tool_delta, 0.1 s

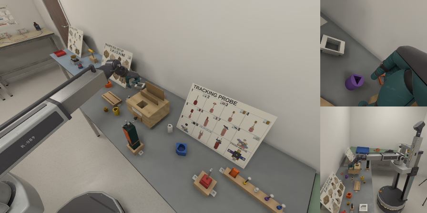R -218 589 832, 0 100 0, 69 0 72, 25, tips 15 16 122, 15 75 123, 6 36 87, -9 31 79, -18 32 70. Base. Camera 756, -4 70 71, 100 6 0

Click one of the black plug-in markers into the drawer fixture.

R524483539500500500493t500506500i500495500m500500500r500500500l500500500 B500500500
